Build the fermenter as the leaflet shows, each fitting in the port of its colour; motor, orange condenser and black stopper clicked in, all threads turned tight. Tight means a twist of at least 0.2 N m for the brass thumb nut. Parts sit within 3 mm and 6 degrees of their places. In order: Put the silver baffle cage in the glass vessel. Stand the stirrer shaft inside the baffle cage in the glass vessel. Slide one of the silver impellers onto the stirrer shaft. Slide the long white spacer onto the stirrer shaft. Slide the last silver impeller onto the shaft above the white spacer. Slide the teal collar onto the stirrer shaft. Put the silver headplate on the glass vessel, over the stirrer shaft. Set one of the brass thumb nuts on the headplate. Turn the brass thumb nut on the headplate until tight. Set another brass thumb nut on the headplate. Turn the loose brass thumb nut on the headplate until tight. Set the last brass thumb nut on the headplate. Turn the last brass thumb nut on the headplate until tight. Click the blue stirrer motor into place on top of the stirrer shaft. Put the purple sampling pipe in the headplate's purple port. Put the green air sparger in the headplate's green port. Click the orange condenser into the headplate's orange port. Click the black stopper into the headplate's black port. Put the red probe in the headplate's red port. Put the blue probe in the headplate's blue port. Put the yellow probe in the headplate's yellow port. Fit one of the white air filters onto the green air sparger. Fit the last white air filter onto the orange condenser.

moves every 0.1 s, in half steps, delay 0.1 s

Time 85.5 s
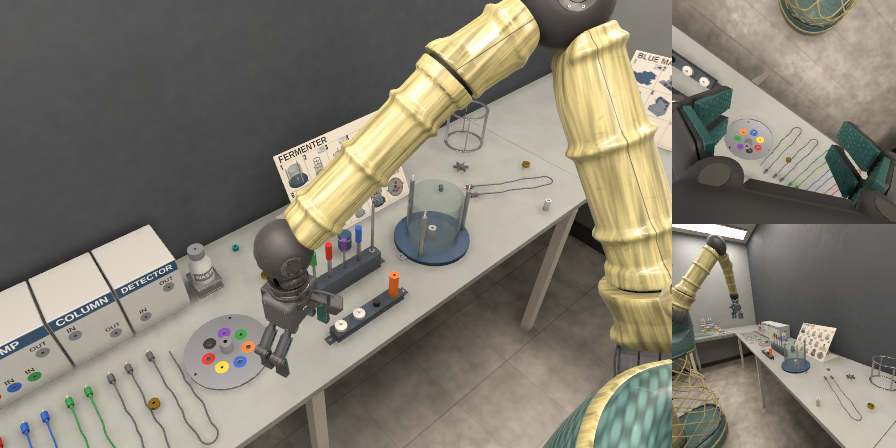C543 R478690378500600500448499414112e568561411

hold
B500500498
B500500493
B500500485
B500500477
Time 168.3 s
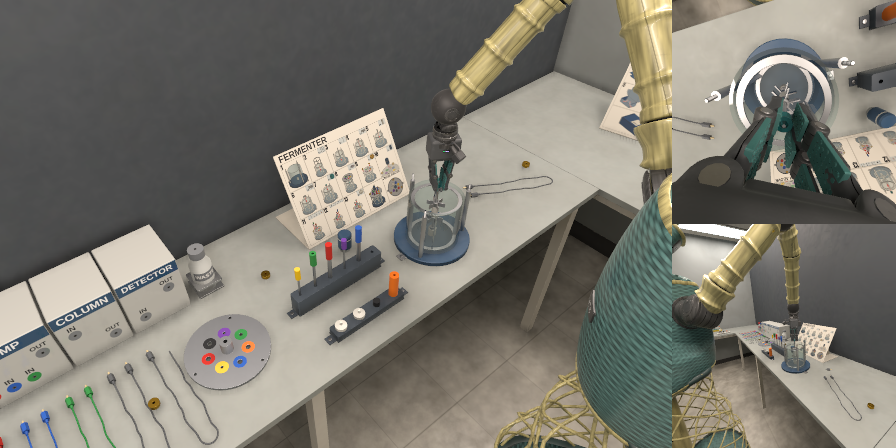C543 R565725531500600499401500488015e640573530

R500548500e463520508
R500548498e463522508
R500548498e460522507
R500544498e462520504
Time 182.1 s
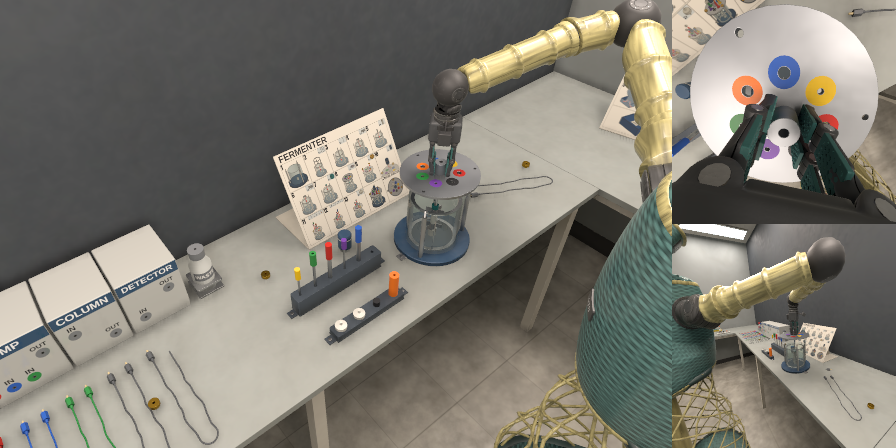C543 R564711532500600500598500481028e678630563

R501494496500498500500
R502498498500492500500
R500506500500488500500
R500512498500486500500
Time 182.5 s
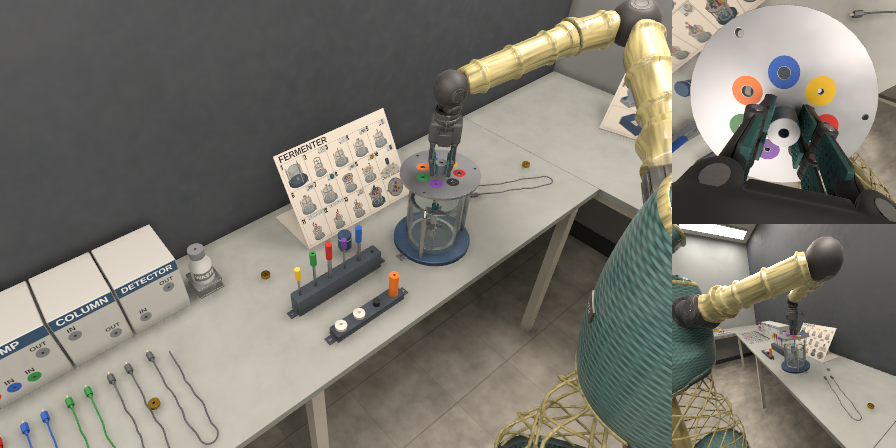C543 R565711531500600500599500484028e678630563

R499514496500488500500
R501514494500492500500
R501512496
R502512498
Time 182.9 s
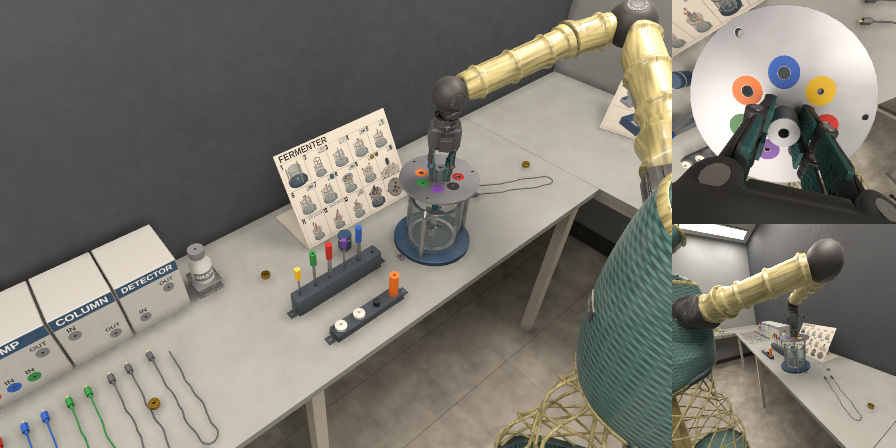C543 R564716531500600500600500493028e677630563

R502512498
hold
R500496498
hold
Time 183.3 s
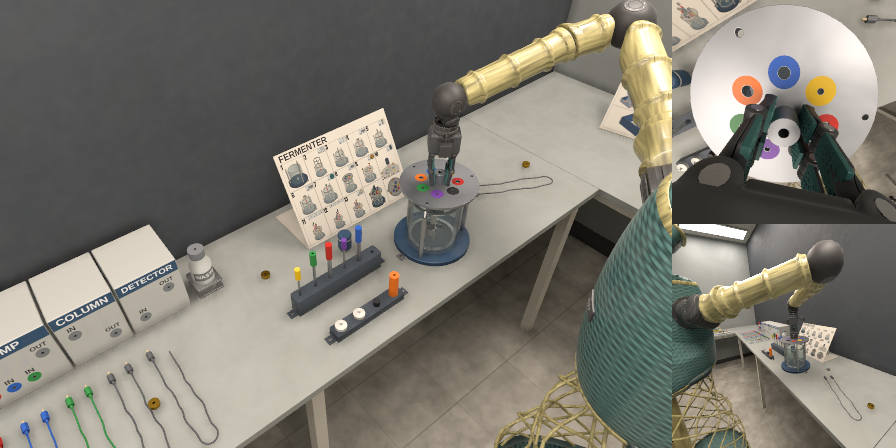C543 R565719531500600500600500493028e676631563

hold
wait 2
R501492496
R503492493
R501492494
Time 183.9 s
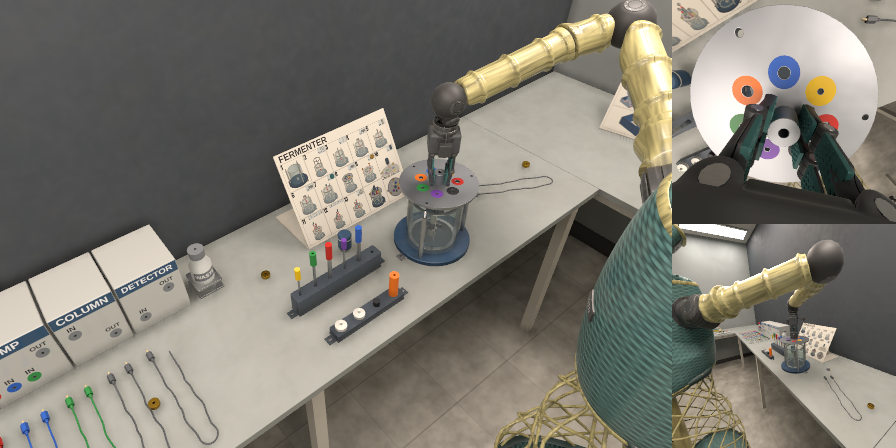C543 R564719531500600500600500493028e676631563

hold
hold
hold
R502510498
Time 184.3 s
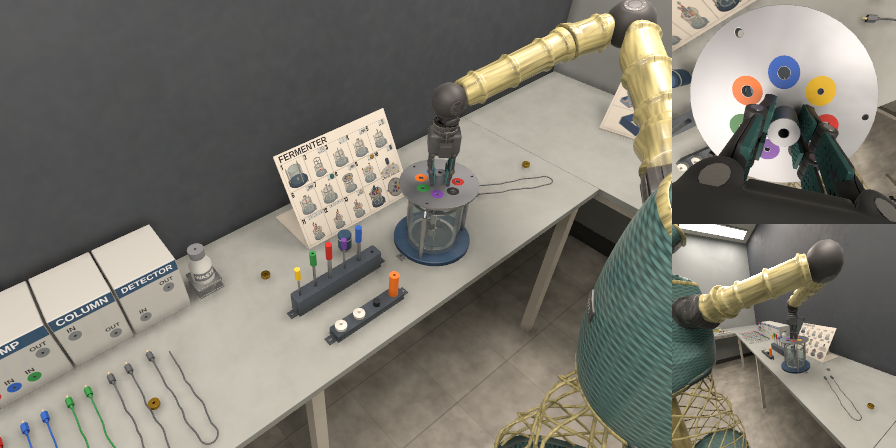C543 R564719531500600500600500493028e676630563

R502524498
R500524498
R500514498
R502508498
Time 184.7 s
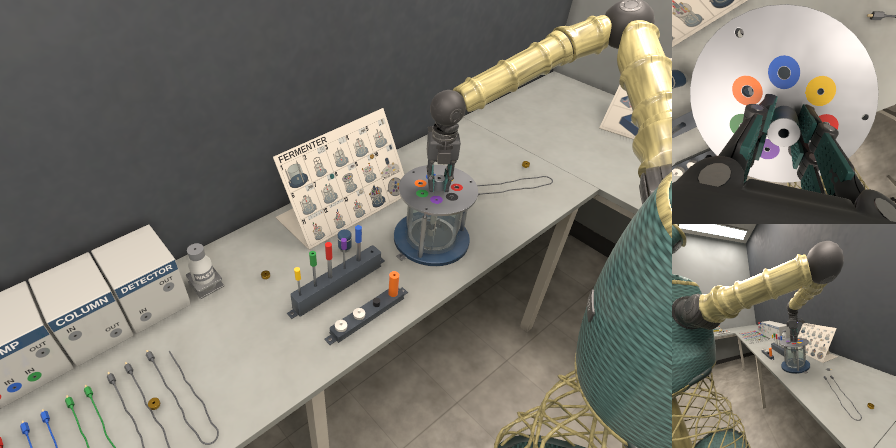C543 R564725531501600500600499493028e674631563

R501508496
R501504494
hold
hold
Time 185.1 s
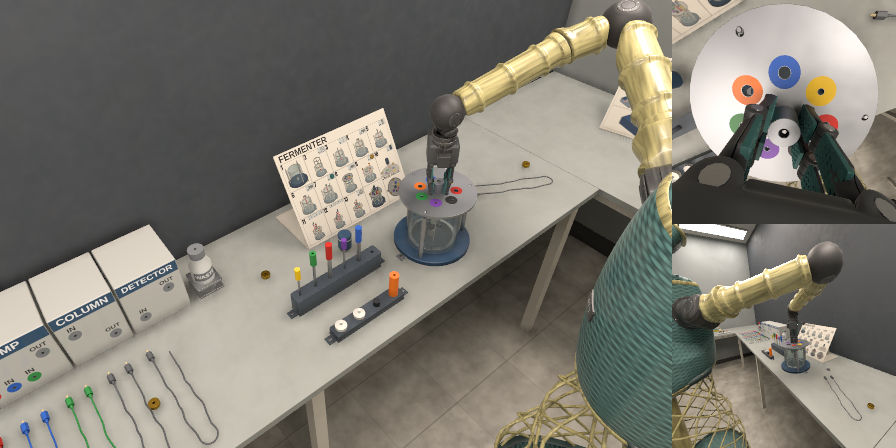C543 R564727531500600500600500493028e673631563

R501500496e505510503
R501508496
R501510496
R501512496498500500513
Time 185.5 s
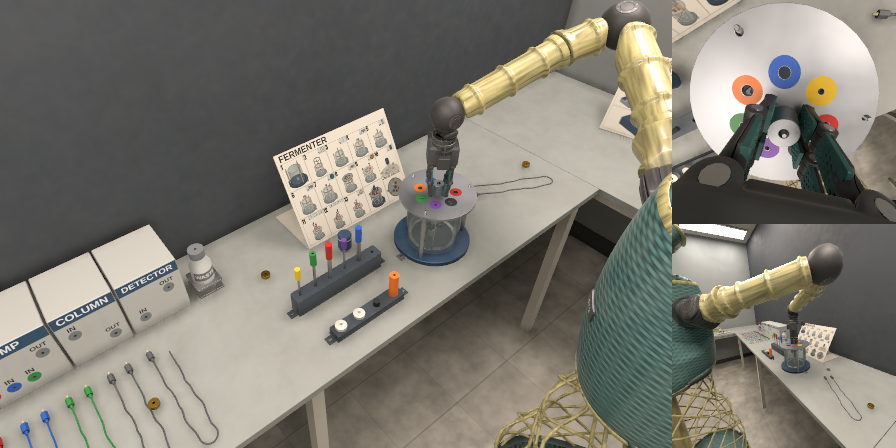C543 R564729531500600500600500493028e673632564

R501506496
R501502496
hold
hold
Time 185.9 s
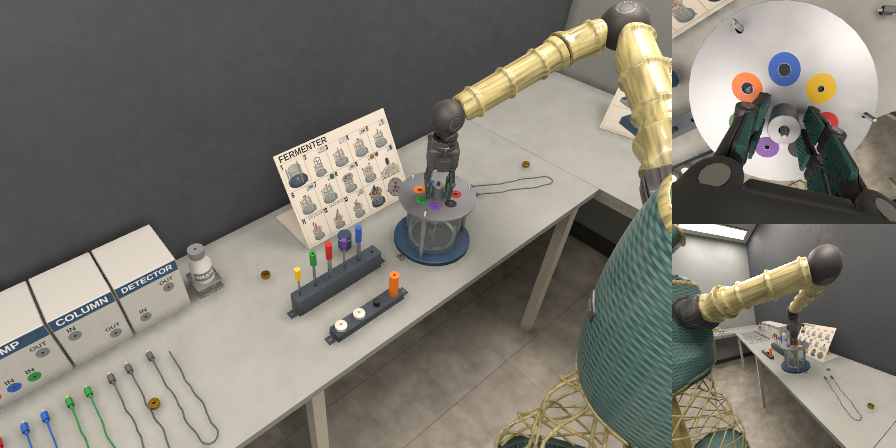C543 R565731531500600500600500493042e673632564

hold
hold
hold
R500480498
R500460500
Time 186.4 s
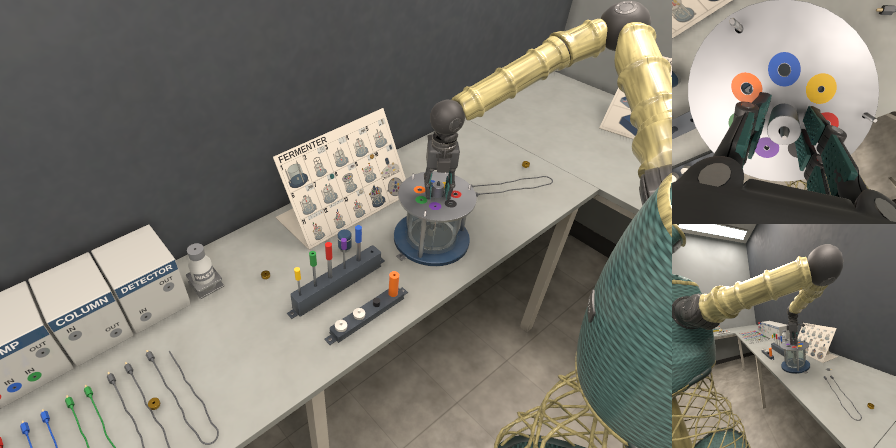C543 R565730531500600500600500493042e673632564

R500444498
R495438495500500500507e509488496
R468444486e471458490
R438456479e427428483
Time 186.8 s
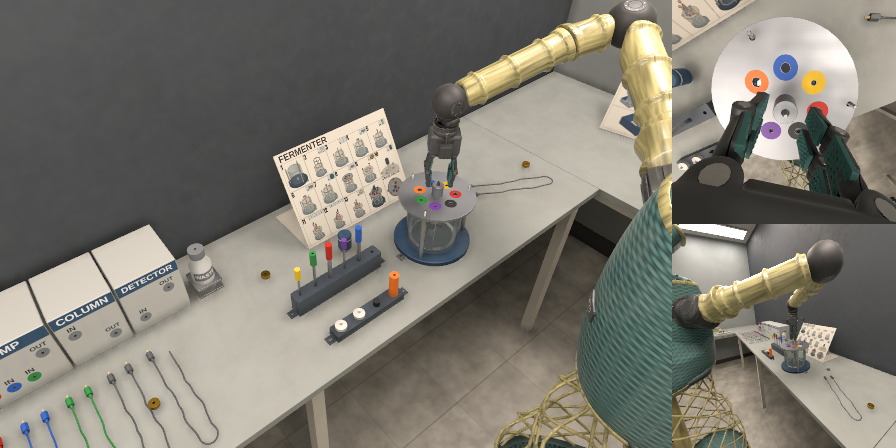C543 R563718530499600499600501493049e675631563

R414480470e392420476
R404504462e378434474
R401516460e373452471
R400518463e377466470
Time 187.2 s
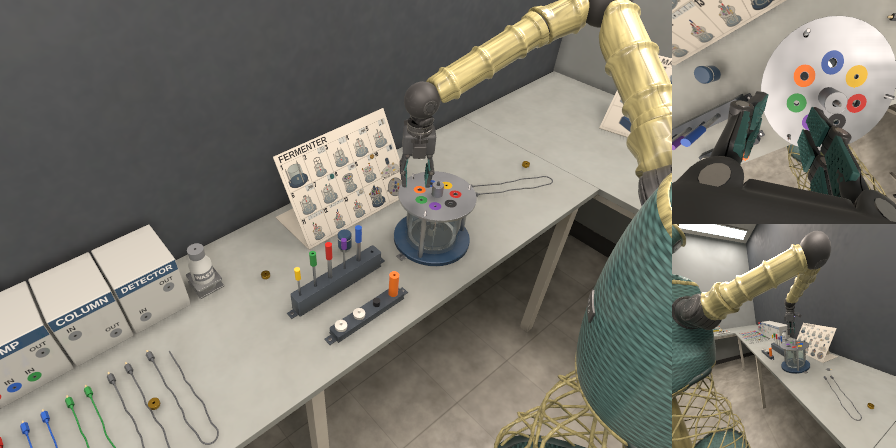C543 R545715524501600500600499493049e654615559

R400520465500500502500e383480468
R400522465e388488465
R400520465e394496464
R402518464e397500461
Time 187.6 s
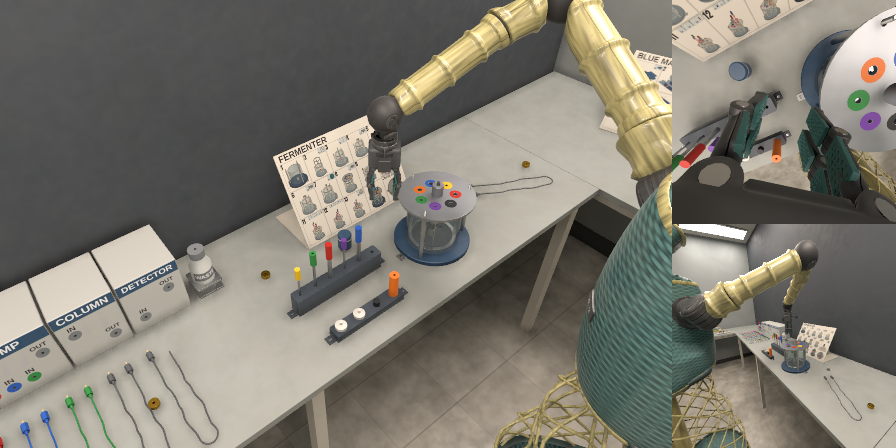C543 R522720517501600500600499493049e627609552

R402520464e399508461
R400524465e401516458
R402530466e405522457
R404534466e409530457
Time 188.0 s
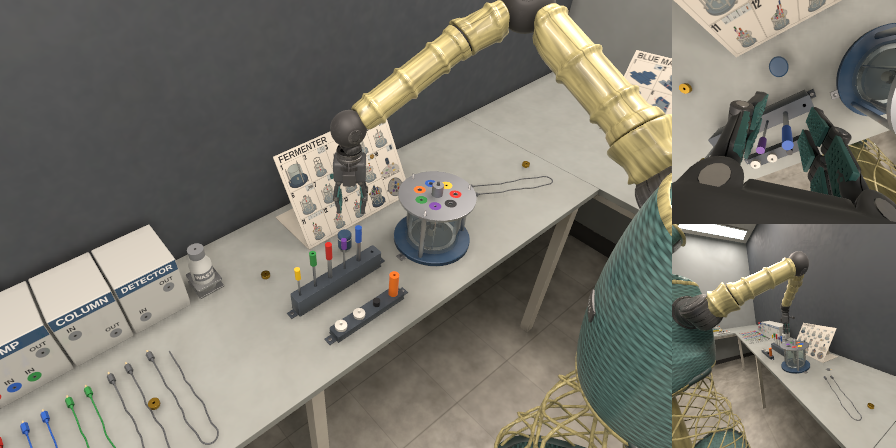C543 R500724509501600500600499493049e603611543

R407540467
R412548470
R412554470
R414556470
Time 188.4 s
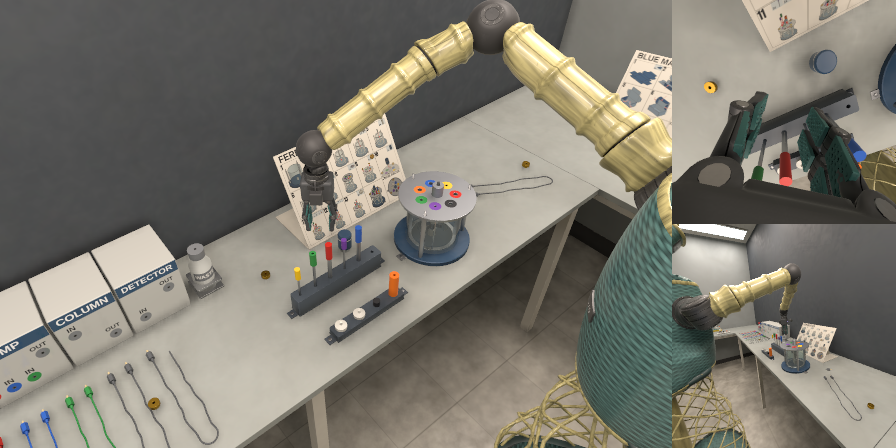C543 R480734503501600500600499493049e583618533

R414556472e426562453
R416556471
R416558471
R416556471
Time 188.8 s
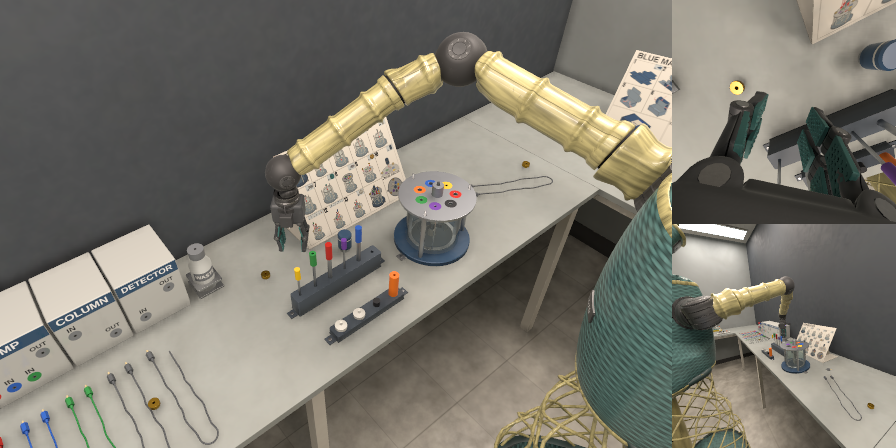C543 R461746496501600500600499493049e566631521

R420554472
R427550475
R443538484
R461526490
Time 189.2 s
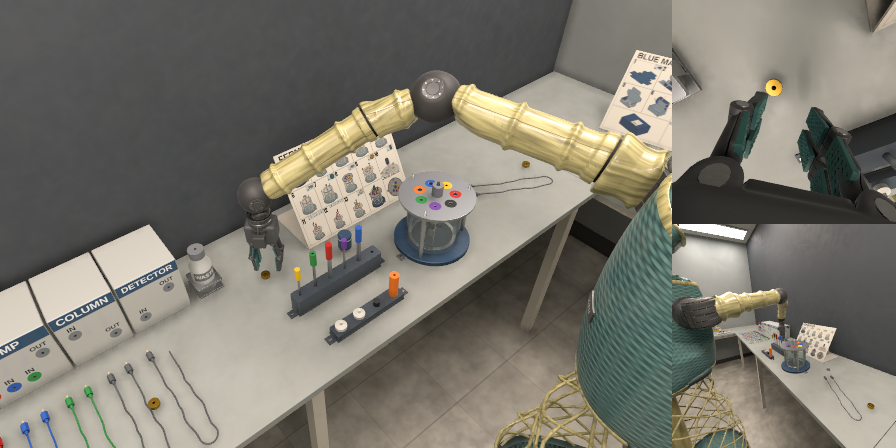C543 R444758490501600500600499493049e551646507

R481512498
hold
R498498502
hold
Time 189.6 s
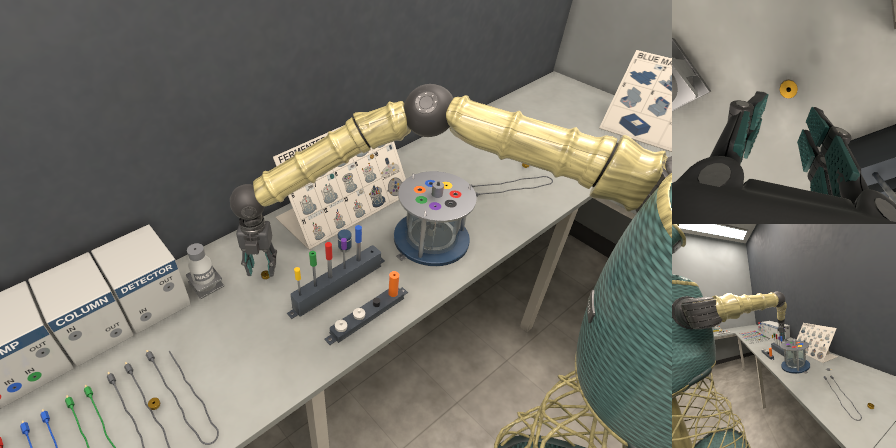C543 R440760489501600500600499493049e548651502

R500502502
R501516514e504518509
R502534526
R503554530
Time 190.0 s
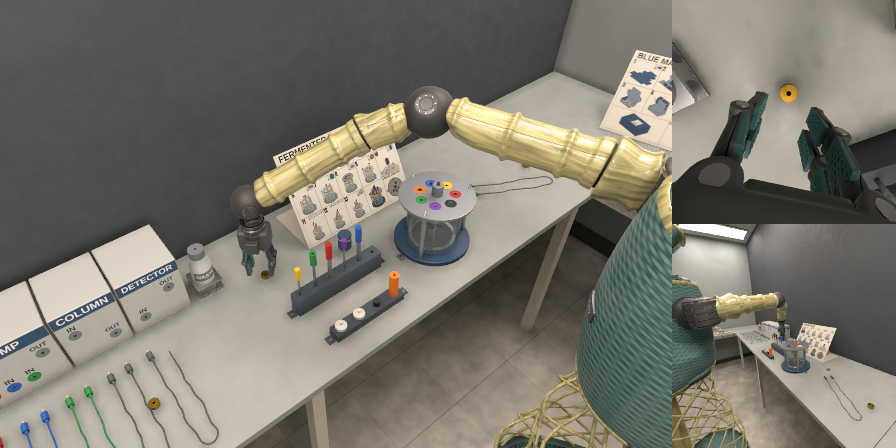C543 R440762491500600500600500493049e548653503

R501560524
R501552512
R500534502
R500516500
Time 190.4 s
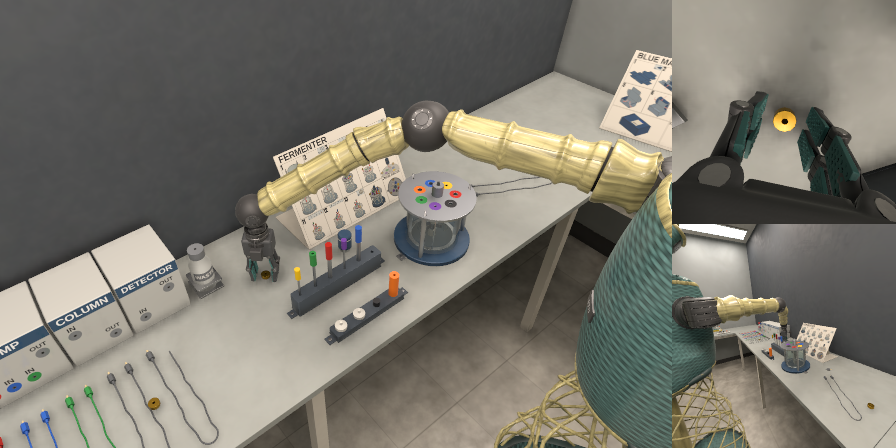C543 R440774496501600500600499493049e547662503

hold
hold
R502498498500500500460
R502500498500500500460
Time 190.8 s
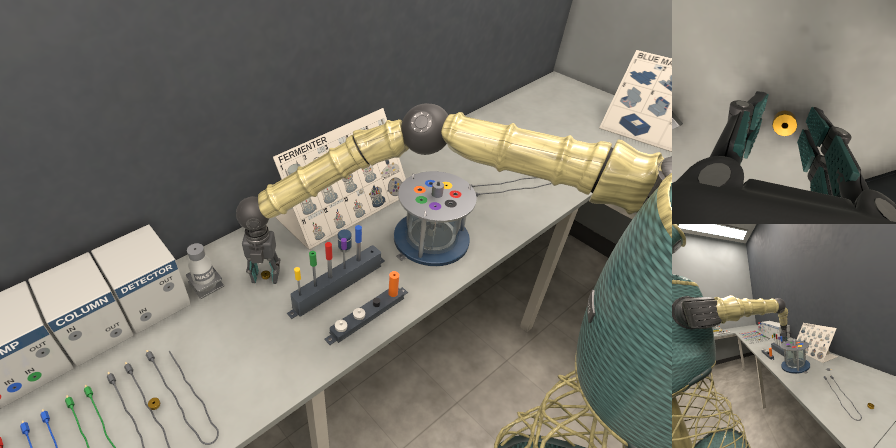C543 R441776496500600500600500493048e547663502

R500500500500500500460
R500500500500500500474
hold
hold
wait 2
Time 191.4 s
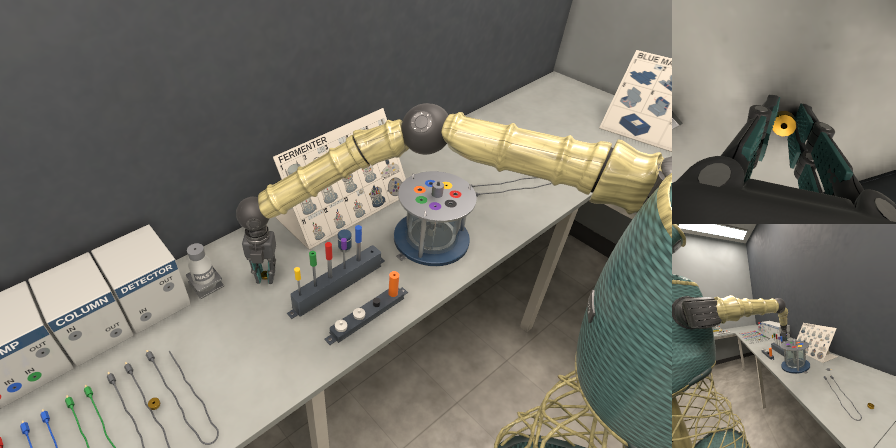C543 R441776496500600500600500493022e547663502

R500500500
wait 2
R500492500
R502482502
R514462507
R530446514500498500500e528450543
R555438525498496500500
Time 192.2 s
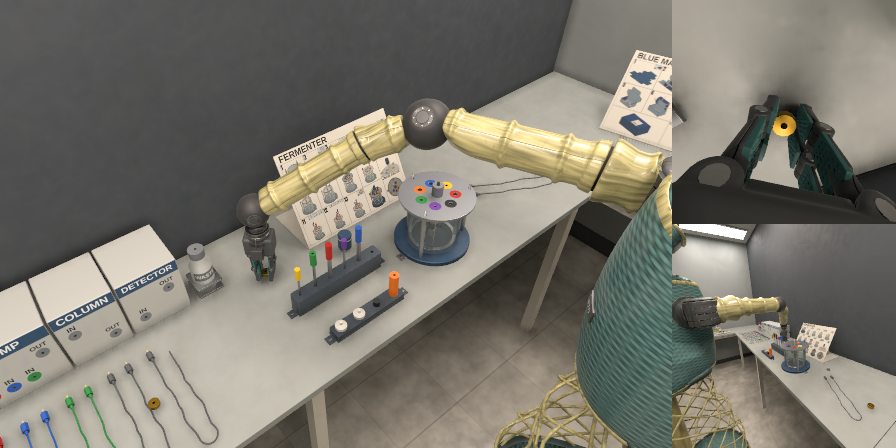C543 R442772497500600500600500493022e548659504

R573442535498496500500
R585448541500494498500
R589454542
R589458542500496498500e572444568
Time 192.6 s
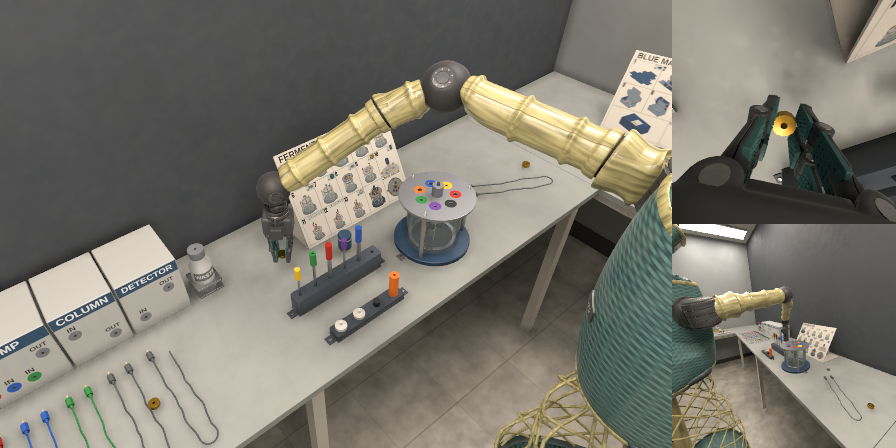C543 R457759503499600500600501497022e560643519

R589458542500494498500e576450565
R589458544500494498500e576452559
R589458542500494498500e580456556
R589456540500494498500e583458553
